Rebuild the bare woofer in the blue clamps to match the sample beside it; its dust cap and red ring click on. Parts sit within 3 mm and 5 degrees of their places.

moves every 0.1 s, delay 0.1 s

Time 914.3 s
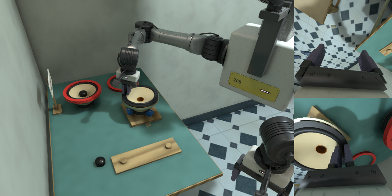C537 R475647453488599501404488526012e494604533 L568632325500600500428500569094e649597320

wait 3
R500501500
R500502499499500501500
R500503499
R500504500
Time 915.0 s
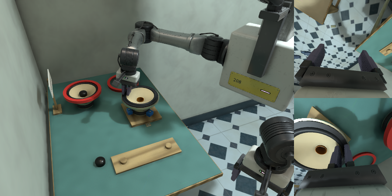C537 R475648453487599500404488526012e494604533 L568632325500600500428500569094e649597320

R500505500
R500504500
R500502500
hold
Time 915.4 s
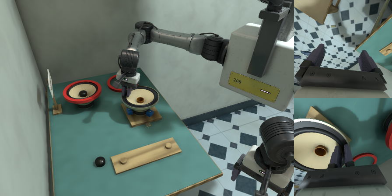C537 R475650453487599500404488526012e494605534 L568632325500600500428500569094e649597320

hold
hold
hold
hold
R500500500500500500508
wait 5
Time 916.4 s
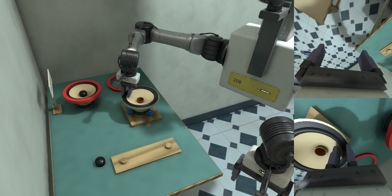C537 R475650453487599500404488526020e494605534 L568632325500600500428500569094e649597320

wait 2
R499492498500501500500
R498484493500502500500
R494485477500504499500
R490491462500506498540e485489461
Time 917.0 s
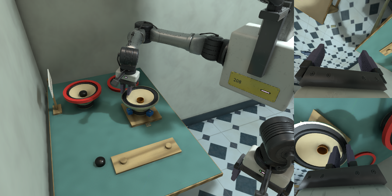C537 R474645451487599500405488528020e494604532 L568632325500600500428500569094e649597320

R488496452499507498500e484490452
R487499449499508498500e486493449
R487503450499508498500e489495448
R487504450499508498500
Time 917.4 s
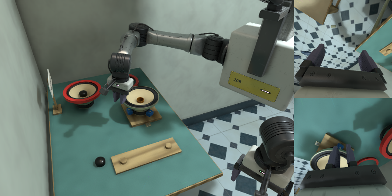C537 R468644430491600501408491538024e487600513 L568632325500600500428500569094e649597319

R487505449499508498500
R486506448499508498500
R486508449499508498500
R487509450499508498500
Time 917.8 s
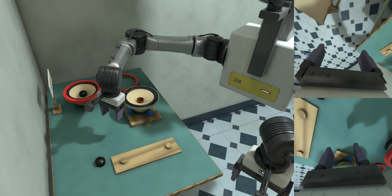C537 R463646408495600501413495549060e485600490 L568632325500600500428500569094e649597320

R487510450499508498500e509505442
R487511451499508498500e514504442
R487515453499508499500
R488518457499508499500
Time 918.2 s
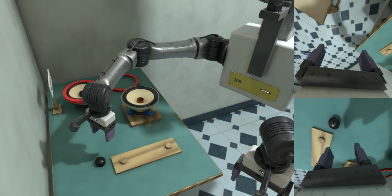C537 R457650386499600500420499560060e489602465 L568632325500600500428500569094e649597320

R493519471500506499500
R496517485500503500500
R497511496
R498504500
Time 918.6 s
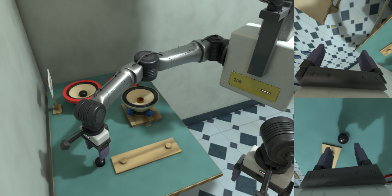C537 R455658375500600500424500565060e497608445 L568632325500600500428500569094e649597320

hold
hold
hold
R500500500
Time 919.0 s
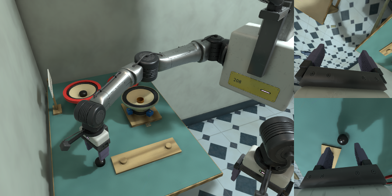C537 R454658375500600500424500565060e498608445 L568632325500600500428500569094e649597320

hold
hold
hold
R500510500
R500520500
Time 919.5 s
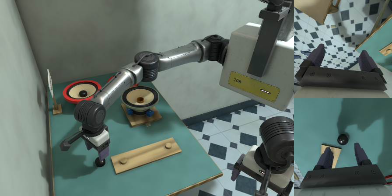C537 R454658375500600500424500565060e498608444 L568632325500600500428500569094e649597320

R500525501
R500523500
R500520500
R501516500
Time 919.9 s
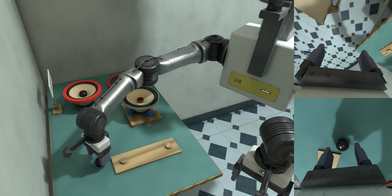C537 R454668376500600500424500565060e498614444 L568632325500600500428500569094e649597320

R500509500
R500503500
hold
R500500500500500500474
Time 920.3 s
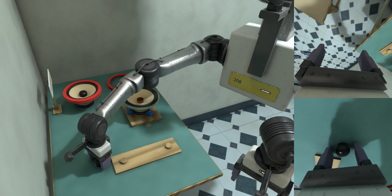C537 R454672376500600500424500565060e499616443 L568632325500600500428500569094e649597320

hold
R500500500
hold
hold
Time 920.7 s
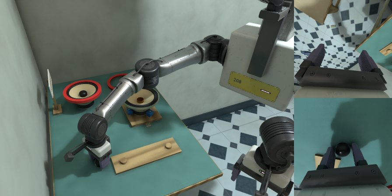C537 R454672376500600500424500565044e499616443 L568632325500600500428500569094e649597320

hold
hold
hold
R500491500
R501482502
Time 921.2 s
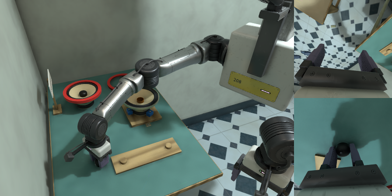C537 R454671376500600500424500565038e498615444 L568632325500600500428500569094e649597320

R505473511e486480525
R510470522
R515470533
R519473540
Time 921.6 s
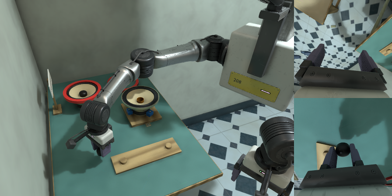C537 R457660382499600500424499565038e493609453 L568632325500600500428500569094e649597320

R521477542
R522479543e489486552
R523481544e493486552
R522483545
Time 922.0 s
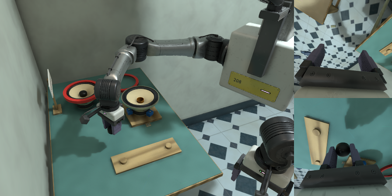C537 R466650400499600500424500565038e486602477 L568632325500600500428500569094e649597320

R522486545
R523487545
R524488546
R523490546
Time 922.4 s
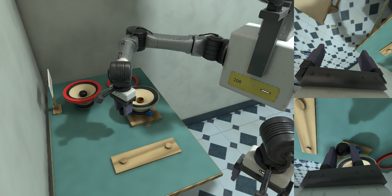C537 R476643419499600500424500565038e485600498 L568632325500600500428500569094e649597320

R523493547
R523497546e511501546
R523504544
R520510540
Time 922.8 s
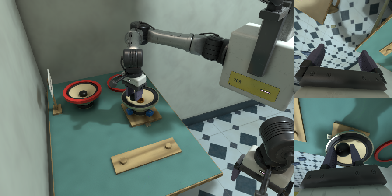C537 R487642441499600500424500565038e490601523 L568632325500600500428500569094e649597320

R513515527
R506517513
R502514503
R500510500
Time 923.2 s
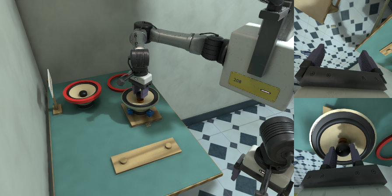C537 R491648449500600500424500565038e493604530 L568632325500600500428500569094e649597320

R500505500
R500502501
R500501500
hold
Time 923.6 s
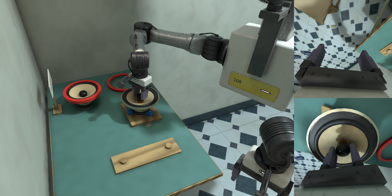C537 R491650449500600500424500565038e493604531 L568632325500600500428500569094e649597320

hold
hold
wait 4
R500501501
R500503501
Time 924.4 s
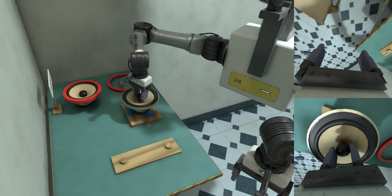C537 R491650449500600500424500565038e493604531 L568632325500600500428500569094e649597320

R500504501
R500504500
R500504500
R500504500
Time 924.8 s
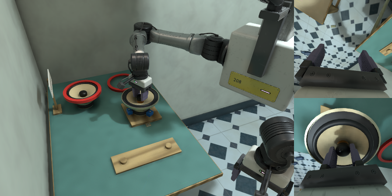C537 R491651449500600500424500565038e493605531 L568632325500600500428500569094e649597320

R500504500
hold
R500500500
hold
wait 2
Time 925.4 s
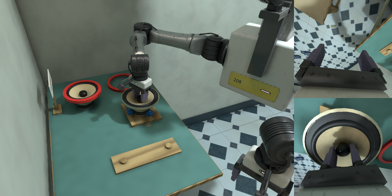C537 R491652449500600500424500565038e493605531 L568632325500600500428500569094e649597320

R500501500
R500504500
R500506500
R500506500
R500506500
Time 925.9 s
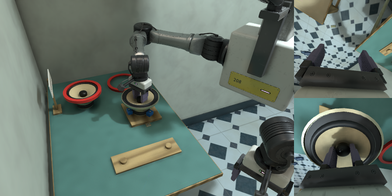C537 R491653449500600500424500565038e493605531 L568632325500600500428500569094e649597320

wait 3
R500502500500500500510
R500500500500500500505
R500499500
hold
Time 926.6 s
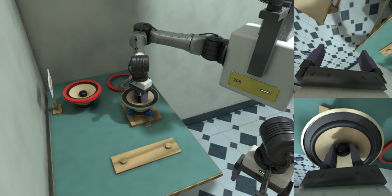C537 R491654449500600500424499565041e493606531 L568632325500600500428500569094e649597320

hold
hold
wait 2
R500492500
R498484501500499500500
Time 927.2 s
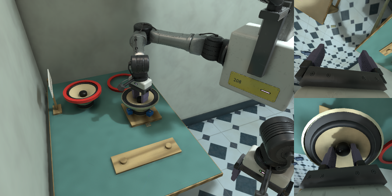C537 R491653449500600500424500565042e493606531 L568632325500600500428500569094e649597320

R490478503500493500500
R481476506500488500489
R473477509500485500500
R468478510500484500500
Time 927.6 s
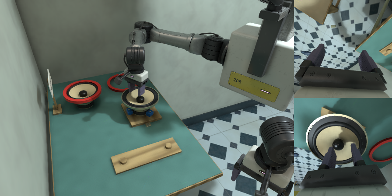C537 R485644451500600500417500555042e493604532 L568632325500600500428500569094e649597320

R465480511500483500500
R464482511500483500500e501494501
R463485511500483500500e500493499
R462488511500483501500
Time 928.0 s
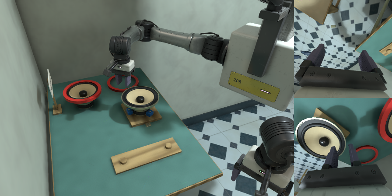C537 R470635456501600500405501533031e494602533 L568632325500600500428500569094e649597320

R462492512500484501500
R465497511500485501500
R475504508501488501500
R486509504501492500500
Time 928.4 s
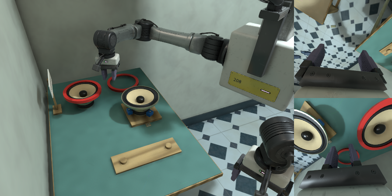C537 R454632461500600499400500510031e493601531 L568632325500600500428500569094e649597320

R494508501500496500500
hold
hold
hold
B500500495
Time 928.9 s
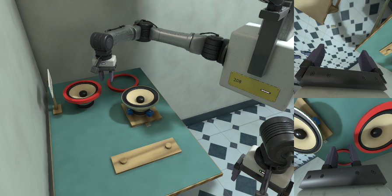C537 R452635461500600500400500504031e493602530 L568632325500600500428500569094e649597320

B500500481
B500500463
B500500450
B500500446
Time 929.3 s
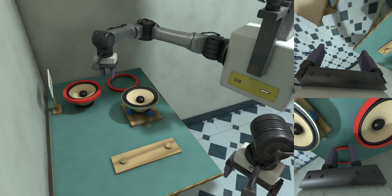C537 R453635470500600500400500510031e497602538 L561632328500600500431500573094e641597319

B500500453
B500500468
B500500486
hold
